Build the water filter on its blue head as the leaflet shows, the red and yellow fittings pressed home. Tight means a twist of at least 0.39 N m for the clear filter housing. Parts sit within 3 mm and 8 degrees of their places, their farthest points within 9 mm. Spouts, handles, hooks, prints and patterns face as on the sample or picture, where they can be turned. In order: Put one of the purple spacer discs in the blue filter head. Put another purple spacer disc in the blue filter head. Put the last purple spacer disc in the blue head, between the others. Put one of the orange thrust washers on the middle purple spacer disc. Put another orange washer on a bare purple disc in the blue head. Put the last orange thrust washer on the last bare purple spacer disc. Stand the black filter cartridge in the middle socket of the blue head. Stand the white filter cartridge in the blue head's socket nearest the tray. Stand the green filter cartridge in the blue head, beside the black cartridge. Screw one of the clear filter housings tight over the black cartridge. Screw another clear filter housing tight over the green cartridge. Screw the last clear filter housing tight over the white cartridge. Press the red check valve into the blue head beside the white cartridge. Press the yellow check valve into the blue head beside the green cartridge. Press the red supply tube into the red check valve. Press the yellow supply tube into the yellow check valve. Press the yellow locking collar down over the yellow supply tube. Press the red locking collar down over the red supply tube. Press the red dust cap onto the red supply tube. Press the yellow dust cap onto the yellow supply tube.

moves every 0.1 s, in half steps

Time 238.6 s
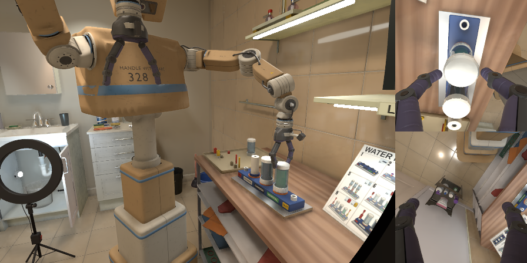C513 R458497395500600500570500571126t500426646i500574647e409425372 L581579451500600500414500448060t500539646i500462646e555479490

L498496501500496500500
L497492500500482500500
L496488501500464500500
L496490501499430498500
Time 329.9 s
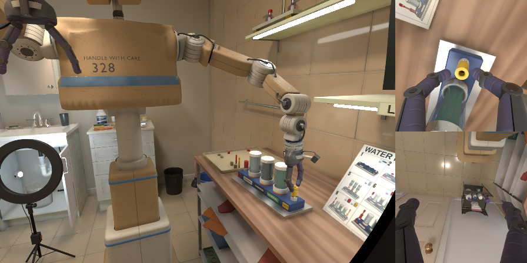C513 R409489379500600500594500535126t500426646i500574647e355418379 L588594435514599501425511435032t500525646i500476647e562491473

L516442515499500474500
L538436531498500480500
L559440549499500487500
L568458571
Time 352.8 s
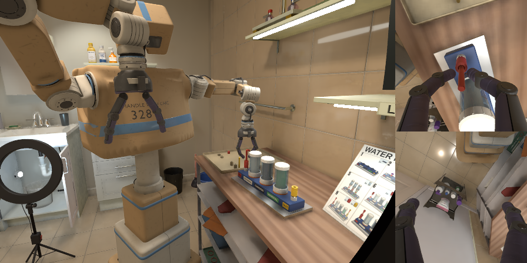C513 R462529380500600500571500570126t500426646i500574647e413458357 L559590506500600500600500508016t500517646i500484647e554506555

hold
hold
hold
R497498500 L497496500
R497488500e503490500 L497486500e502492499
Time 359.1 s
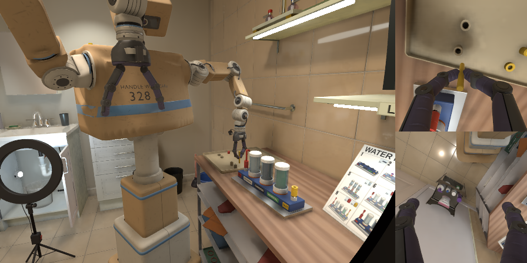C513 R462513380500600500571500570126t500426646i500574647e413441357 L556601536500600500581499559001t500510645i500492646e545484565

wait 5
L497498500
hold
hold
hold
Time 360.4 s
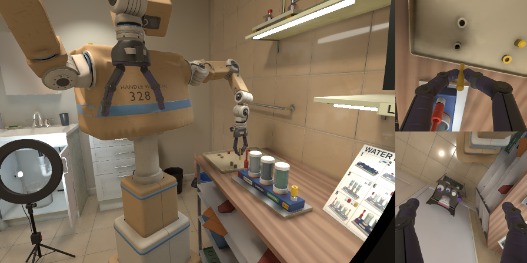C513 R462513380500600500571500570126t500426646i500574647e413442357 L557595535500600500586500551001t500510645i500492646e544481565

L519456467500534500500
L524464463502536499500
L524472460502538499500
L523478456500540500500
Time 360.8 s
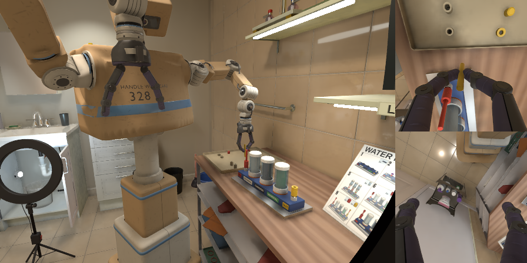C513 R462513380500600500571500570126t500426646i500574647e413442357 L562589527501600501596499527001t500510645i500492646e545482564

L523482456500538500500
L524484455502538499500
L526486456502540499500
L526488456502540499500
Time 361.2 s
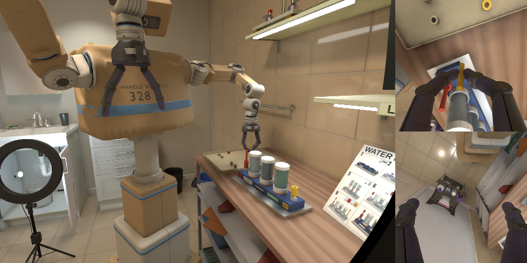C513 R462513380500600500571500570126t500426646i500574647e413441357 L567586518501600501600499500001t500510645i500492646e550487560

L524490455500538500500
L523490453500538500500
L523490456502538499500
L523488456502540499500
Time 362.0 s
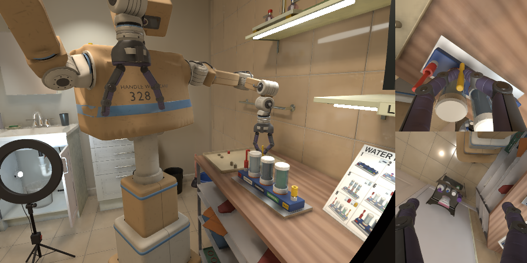C513 R462513380500600500571500570126t500426646i500574647e413441357 L578583500502600501585499447001t500510645i500492646e559498546

L521488455502538499500e524502452
L519488454502540499500
L520488453500540500500
L519490454502538499500
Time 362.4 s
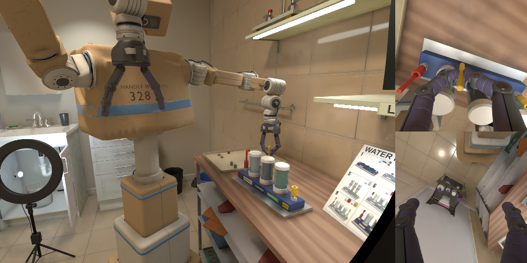C513 R462513380500600500571500570126t500426646i500574647e413441357 L583581490502600501567500426001t500510645i500492646e564498537

L520490453502538499500e520488447
L519488454502538499500e517484450
L517488453500538497500e516486449
L516490454502538496500e513488448
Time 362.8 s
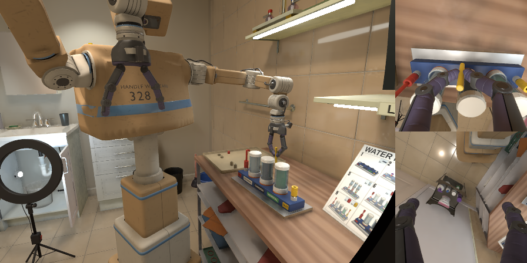C513 R462513380500600500571500570126t500426646i500574647e413441357 L587580481503600502544500410001t500510645i500492646e567496527

L516490454500538494500e512482453
L514488453501538492500e510478454
L513488454501538489500e509482455
L512488453502538487500e506484455
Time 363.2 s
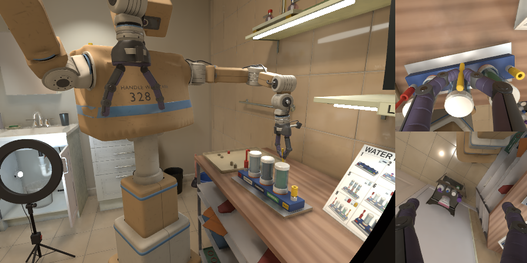C513 R462513380500600500571500570126t500426646i500574647e412442358 L591578471510600501518499402001t500510645i500492646e569492519

L509490452502536487500e504482454
L507490454504536489500e503480452
L509488452503538492500e502476451
L507490451505538493500
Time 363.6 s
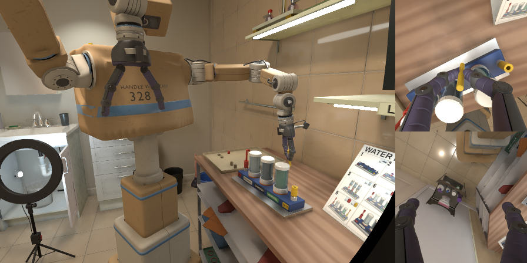C513 R462513380500600500571500570126t500426646i500574647e413441357 L594577461516599500492502400001t500510645i500492646e570488510

L506488449505538496500
L502490451506538498500
L499490450507538499500
L495490449507538499500
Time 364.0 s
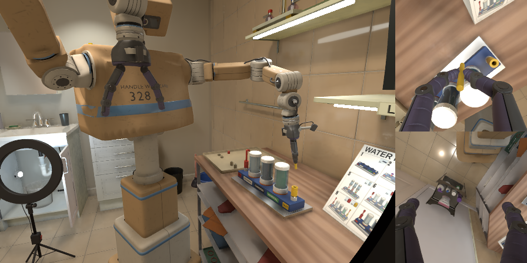C513 R462513380500600500571500570126t500426646i500574647e413441357 L595576451517598500466506406001t500510645i500492646e569486499

L492492448507538499500
L488496450507538499500
L483500454507538499500
L477506456507538499500
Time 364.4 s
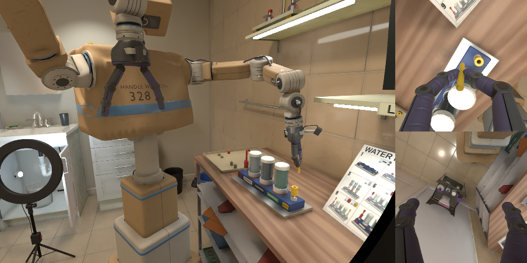C513 R462513380500600500571500570126t500426646i500574647e413441357 L593575442518598501445511417001t500510645i500492646e566485488

L474516461506536500500
L472524468507534505500
L481528482505524512500
L491526492505514517500
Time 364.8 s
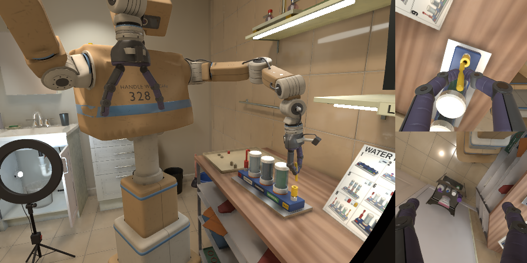C513 R462513379500600500571500570126t500426646i500574647e413441357 L588581435513599502426511433001t500510645i500492646e563488480

L497518500503506516500
L497512503501502513500
hold
L497498503500500503500
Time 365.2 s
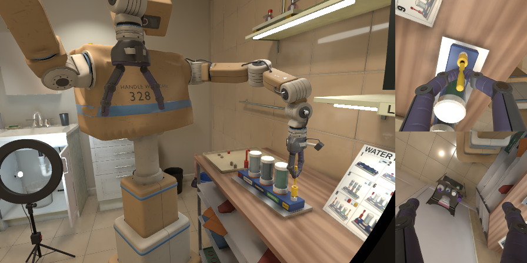C513 R462513379500600500571500570126t500426646i500574647e413441357 L588584435505600502424505435001t500510645i500492646e561491477

hold
hold
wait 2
L497496505
hold
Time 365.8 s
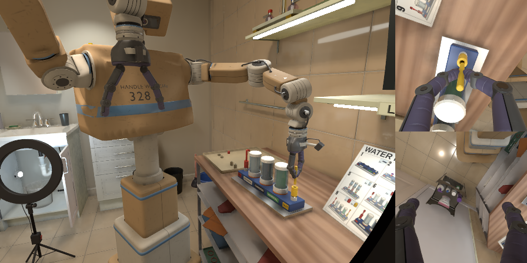C513 R462513379500600500571500570126t500426646i500574647e413441357 L588584435505600503424505435001t500510645i500492646e561491476

hold
hold
L497502503
L497508503
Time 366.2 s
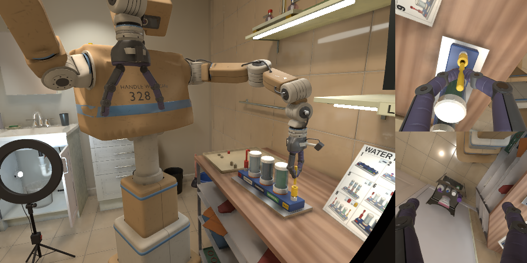C513 R462513379500600500571500570126t500426646i500574647e413441357 L588584435505600503424505435001t500510645i500492646e561491476

L497512503
L497514503
L497514503
L497514503
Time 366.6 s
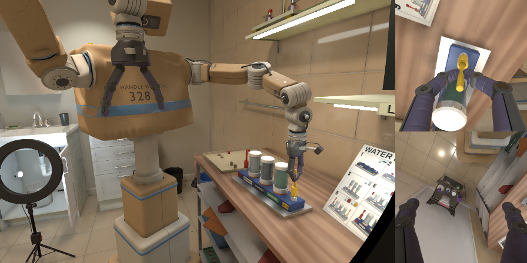C513 R462513379500600500571500570126t500426646i500574647e413441357 L588588435505600503424505435001t500510645i500492646e561493476

L497512503
L497510503
hold
hold
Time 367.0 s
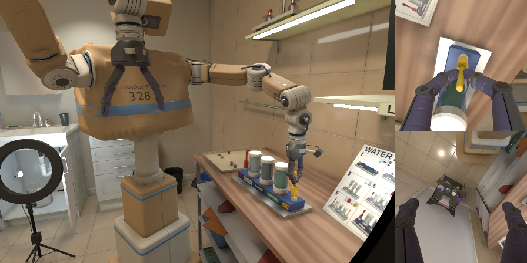C513 R462513379500600500571500570126t500426646i500574647e413441357 L588590435505600503424505435001t500510645i500492646e560495475

L497498503
Lt500472483i500542467
Lt500478488i500534477
Lt500492497i500513494
Lt500501500i500499500
Lt500503500i500497500
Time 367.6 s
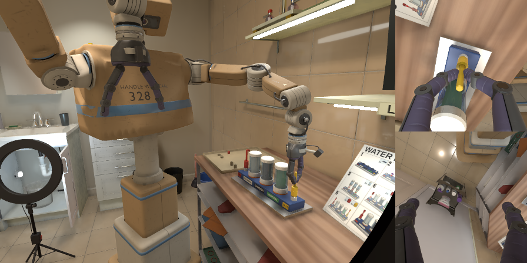C513 R462513379500600500571500570126t500426646i500574647e413441357 L588589435505600503424505435004t500511645i500490647e560495475

Lt500505500i500496500
Lt500514500i500486499
Lt500515501i500486500
Lt500508501i500490500
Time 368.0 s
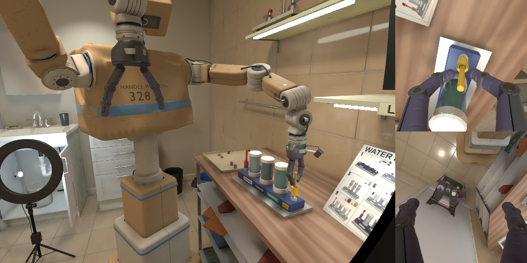C513 R462513379500600500571500570126t500426646i500574647e413441357 L588590435505600503424505435026t500523645i500480646e560495475

hold
hold
L497498503
L497506503498500501500
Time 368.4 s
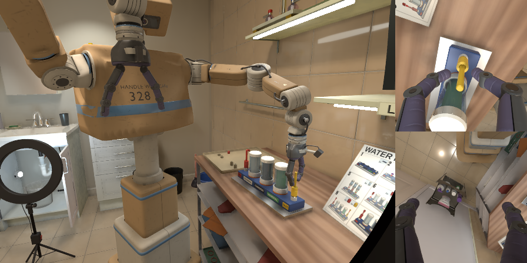C513 R462513380500600500571500570126t500426646i500574647e413441357 L588590435505600503424505435031t500524646i500476646e560495475

L497518503497500505500
L497536503495500507500
L498550501497500505500
L497552503
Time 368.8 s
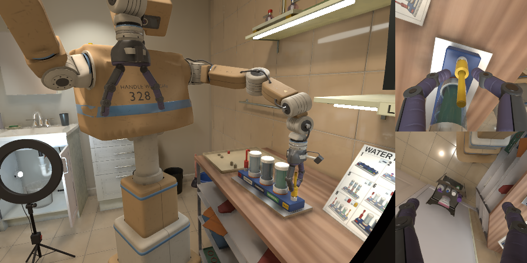C513 R462513380500600500571500570126t500426646i500574647e413441357 L588597435501600501424501435031t500524646i500476646e558500473

L497544503
L495532504
L495520504
L495514504
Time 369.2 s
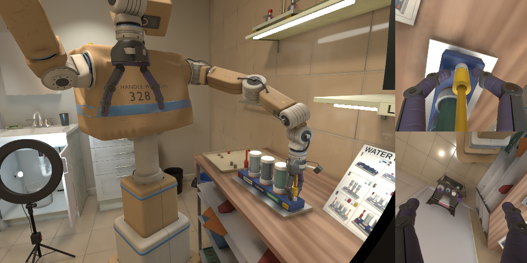C513 R462513379500600500571500570126t500426646i500574647e413441357 L589605435500600501424501435031t500524646i500476646e555507470

L494514505
L492520507
L492524509
L492524509
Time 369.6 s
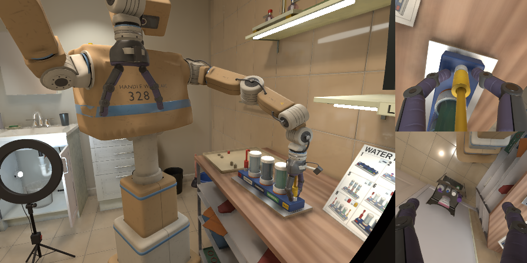C513 R461513379500600500571500570126t500426646i500574647e413441357 L588605434501600500424501435031t500524646i500476646e553508469

hold
hold
hold
L491524511
L491528511
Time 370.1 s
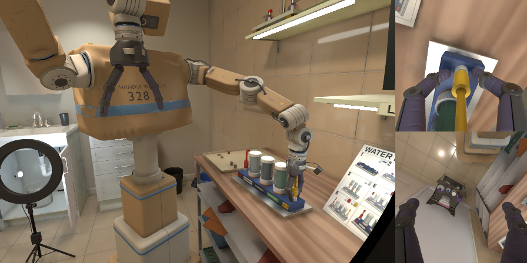C513 R461513379500600500571500570126t500426646i500574647e413441357 L589605434501600500424501435031t500524646i500476646e553508468

hold
hold
hold
L492518512
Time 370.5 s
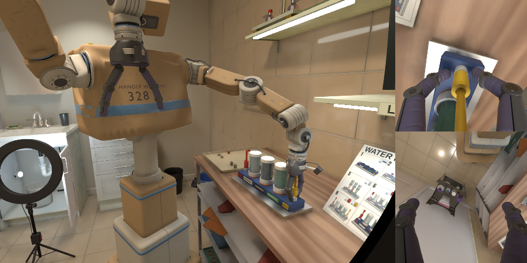C513 R461513379500600500571500570126t500426646i500574647e413441357 L589605434501600500424501435031t500524646i500476646e553509468

L492504509
L495480507
L497456505t500497500i500503500
L497436503t500496499i500505499
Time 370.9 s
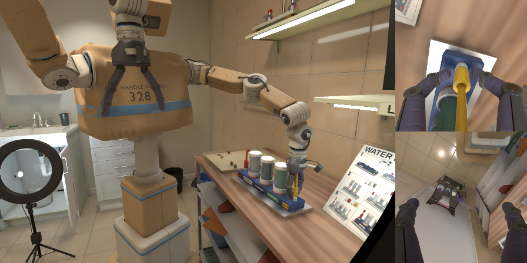C513 R462514379500600500571500570126t500426646i500574647e413441357 L589602435500600500424501435031t500524646i500477646e556504471

L495432504t500497500i500503500
L494446505t500496499i500505499
L495462504t500501500i500499500
L495480504t500501500i500499500
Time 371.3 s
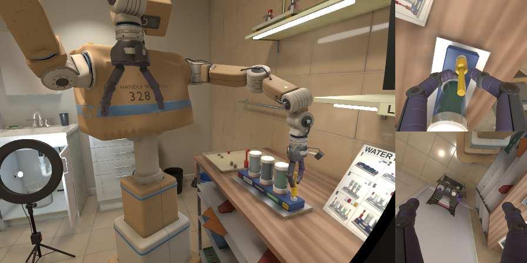C513 R462513380500600500571500570126t500426646i500574647e412441357 L588591435501600500424501435022t500520645i500481646e560496475

Li500499501
hold
Lt500496501i500504501
Lt500496500i500505500
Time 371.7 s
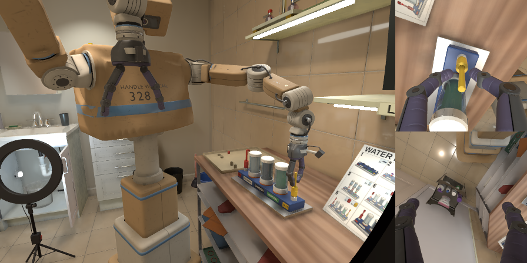C513 R462513380500600500571500570126t500426646i500574647e413441357 L588590435501600500424501435024t500521646i500480647e560496475

Lt500495500i500505500
Lt500495500i500506500
Lt500495500i500505500
Lt500495500i500505500
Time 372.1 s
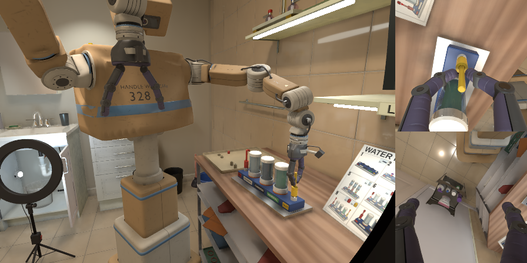C513 R462513379500600500571500570126t500426646i500574647e413441357 L588590435500600500424501435010t500514646i500487647e560496475

Lt500495500i500506500
Lt500497500i500505500
L497496503t500501500i500503500
Lt500496498i500506497
Lt500491496i500512494
Lt500487495i500516492
